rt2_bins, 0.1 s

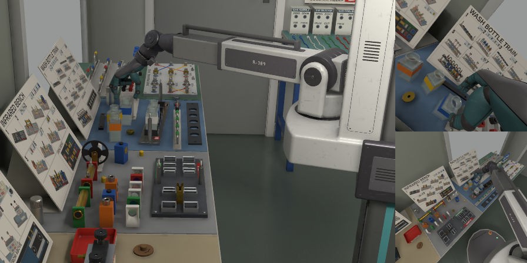R 760 -184 114, 0 0 -100, 96 29 0, 56, tips 14 12 122, 24 83 123, 7 83 123, -8 32 78, -18 32 70. Base. Camera -21 1790 849, 23 -90 -38, -96 -26 3

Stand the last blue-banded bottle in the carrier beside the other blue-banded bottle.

0 127 128 120 128 128 128 101 128 128 128 128 128 128 128 128 128 128 128 128 128 128 128 128 128 128
